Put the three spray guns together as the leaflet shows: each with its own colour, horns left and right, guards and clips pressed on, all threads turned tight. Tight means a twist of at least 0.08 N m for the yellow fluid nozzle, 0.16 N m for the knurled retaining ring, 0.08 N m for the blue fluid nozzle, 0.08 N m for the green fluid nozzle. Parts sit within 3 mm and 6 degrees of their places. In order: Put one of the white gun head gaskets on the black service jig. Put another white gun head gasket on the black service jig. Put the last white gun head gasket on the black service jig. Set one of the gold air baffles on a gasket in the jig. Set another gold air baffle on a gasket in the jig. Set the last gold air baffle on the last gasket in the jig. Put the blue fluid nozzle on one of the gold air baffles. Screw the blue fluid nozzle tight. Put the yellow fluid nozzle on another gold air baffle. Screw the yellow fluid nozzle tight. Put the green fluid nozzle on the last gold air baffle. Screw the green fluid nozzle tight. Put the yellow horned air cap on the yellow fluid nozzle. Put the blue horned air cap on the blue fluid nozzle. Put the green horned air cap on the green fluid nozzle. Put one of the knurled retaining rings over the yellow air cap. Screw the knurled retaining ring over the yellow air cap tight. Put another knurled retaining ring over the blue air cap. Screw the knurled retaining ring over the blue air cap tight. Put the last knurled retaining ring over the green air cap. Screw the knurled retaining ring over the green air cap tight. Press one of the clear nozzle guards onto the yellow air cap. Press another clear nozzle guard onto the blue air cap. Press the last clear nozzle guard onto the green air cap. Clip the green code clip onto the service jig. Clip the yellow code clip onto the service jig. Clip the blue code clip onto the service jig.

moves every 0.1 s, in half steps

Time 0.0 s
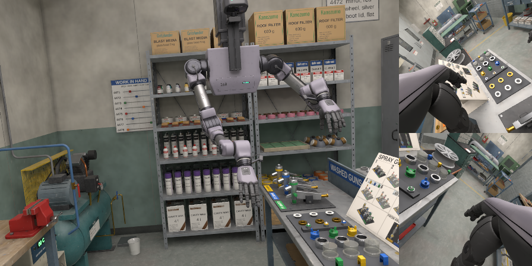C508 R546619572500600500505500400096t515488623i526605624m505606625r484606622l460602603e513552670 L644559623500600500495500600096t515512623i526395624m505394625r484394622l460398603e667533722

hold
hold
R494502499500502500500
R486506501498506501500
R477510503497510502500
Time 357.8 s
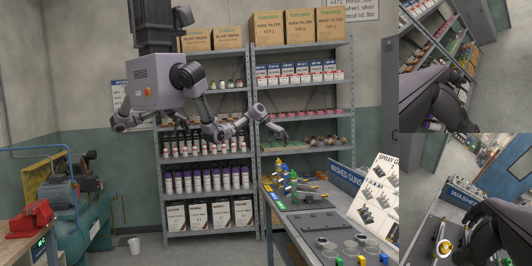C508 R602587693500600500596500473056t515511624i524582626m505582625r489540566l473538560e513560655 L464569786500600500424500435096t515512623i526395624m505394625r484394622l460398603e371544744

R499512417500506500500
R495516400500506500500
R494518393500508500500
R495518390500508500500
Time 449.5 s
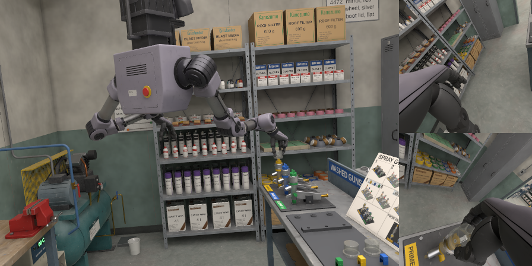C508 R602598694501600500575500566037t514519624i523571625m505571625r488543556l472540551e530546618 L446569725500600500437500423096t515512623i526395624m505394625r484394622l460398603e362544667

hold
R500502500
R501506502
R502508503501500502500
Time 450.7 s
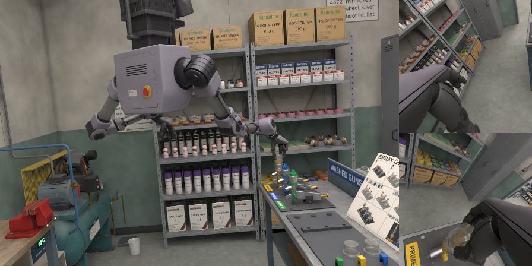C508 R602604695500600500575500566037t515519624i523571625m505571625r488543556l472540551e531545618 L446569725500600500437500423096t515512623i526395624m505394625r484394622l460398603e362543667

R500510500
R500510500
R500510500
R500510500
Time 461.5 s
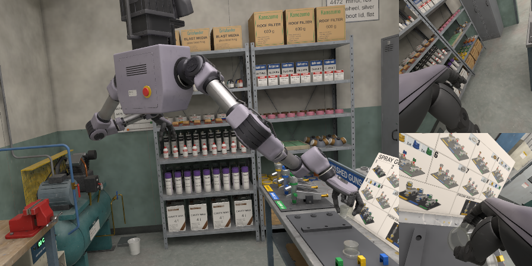C508 R626622538500600500588500452037t515519624i523572626m505571625r488543556l472540551e540541508 L446569725500600500437500423096t515512623i526395624m505394625r484394622l460398603e362544667

R482470606
R482470603
R483468598
R483468595
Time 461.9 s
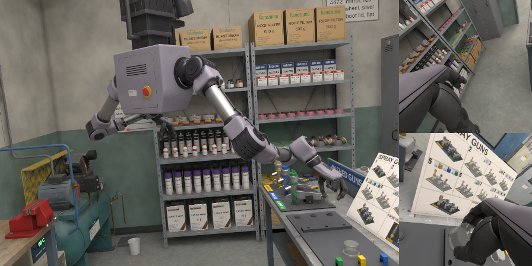C508 R621615561500600500588500452037t515519624i523572626m505571625r488543556l472540551e537552520 L446569725500600500437500423096t515512623i526395624m505394625r484394622l460398603e362544667

R483468595
R484466596
R484466596
R485466594
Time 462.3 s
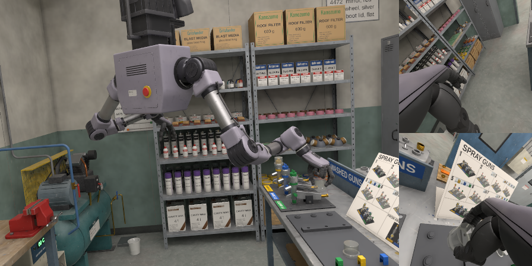C508 R618607582500600500588500452037t515519624i523572626m505571625r488543556l472540551e534562538 L446569725500600500437500423096t515512623i526395624m505394625r484394622l460398603e362544667

R483466595
R483466595
R484464599
R484468599
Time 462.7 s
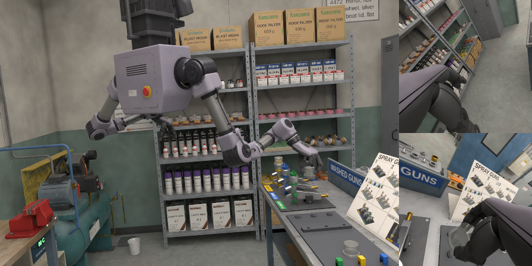C508 R614600602500600500588500452037t515519624i523572626m505571625r488543556l472540551e531567561 L446569725500600500437500423096t515512623i526395624m505394625r484394622l460398603e362544667

R482470603
R480476604
R482482606
R480488607
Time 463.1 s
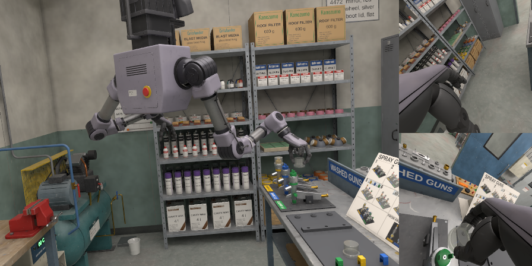C508 R610594625500600500588500452037t515519624i523572626m505571625r488543556l472540551e527565586 L446569725500600500437500423096t515512623i526395624m505394625r484394622l460398603e362544667

R478492609
R478496609
R480500607
R484506596
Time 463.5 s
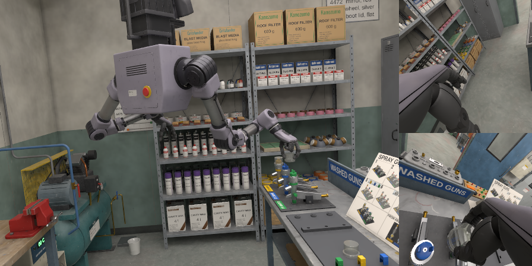C508 R605593649500600499588500452037t515519624i523572626m505571625r488543556l472540551e525557605 L446569725500600500437500423096t515512623i526395624m505394625r484394622l460398603e362544667

R487514577
R492522545
R496526518
R498522501
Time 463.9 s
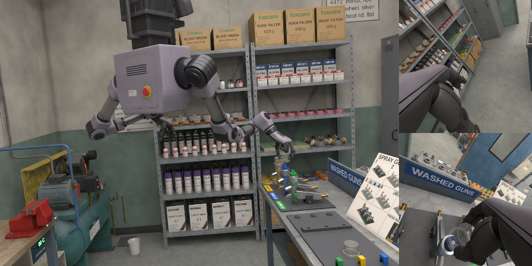C508 R603597660500600499588500452037t515519624i523572626m505571625r488543556l472540551e525552613 L446569725500600500437500423096t515512623i526395624m505394625r484394622l460398603e362543667

hold
hold
R500500500
hold
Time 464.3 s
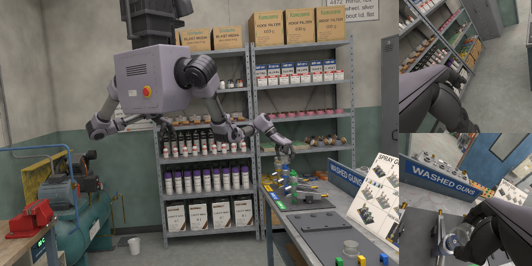C508 R603598660500600500588500452037t515519624i523572626m505571625r488543556l472540551e525553612 L446569725500600500437500423096t515512623i526395624m505394625r484394622l460398603e362543667

R500504500
R501508502
R501510502
R501510502
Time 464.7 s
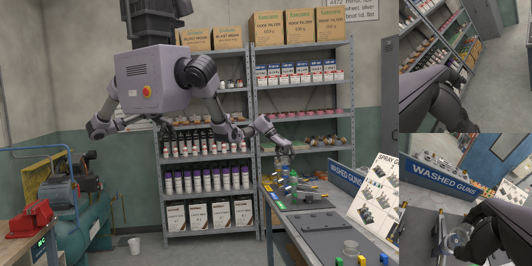C508 R603600661500600500588500452037t515519624i523572626m505571625r488543556l472540551e525552612 L446569725500600500437500423096t515512623i526395624m505394625r484394622l460398603e362543667

R500510500
R500510500
R500510500
R500510500
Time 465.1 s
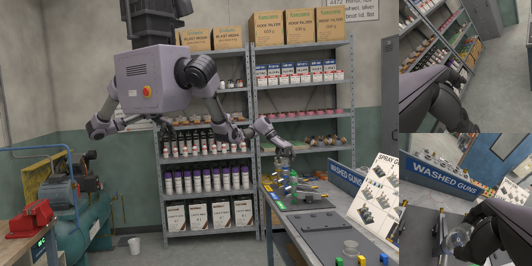C508 R603603661500600500588500452037t515519624i523572626m505571625r488543556l472540551e526552612 L446569725500600500437500423096t515512623i526395624m505394625r484394622l460398603e362543667

R500510500
R500512500
R500512500
R500510500
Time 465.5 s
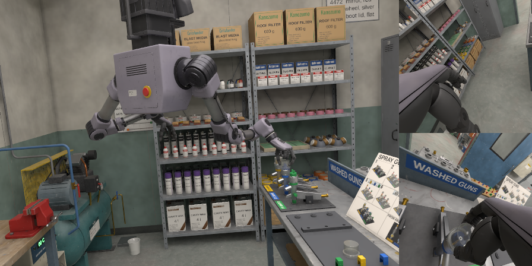C508 R603605661500600500588500452037t515519624i523572626m505571625r488543556l472540551e526552612 L446569725500600500437500423096t515512623i526395624m505394625r484394622l460398603e362543667

R500510500
R500510500
R500510500
R500510500
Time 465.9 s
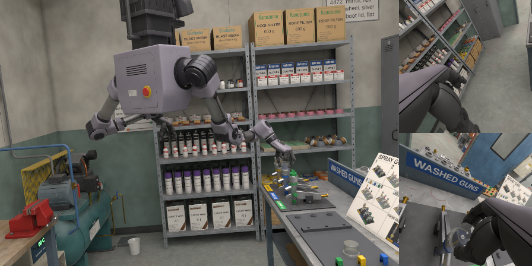C508 R603607661500600500588500452037t515519624i523572626m505571625r488543556l472540551e526552612 L446569725500600500437500423096t515512623i526395624m505394625r484394622l460398603e362543667

R500510500
R500512500
R500516500
R499518498
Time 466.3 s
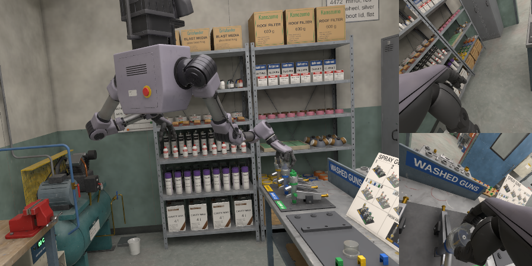C508 R603608661500600500588500452037t514519624i523571625m505570625r488543556l472540551e526552612 L446569725500600500437500423096t515512623i526395624m505394625r484394622l460398603e362543667

R497522500500500500500i499488497m500489497
R497526500t503528493i499487497m500488497
R496530498
R496534498
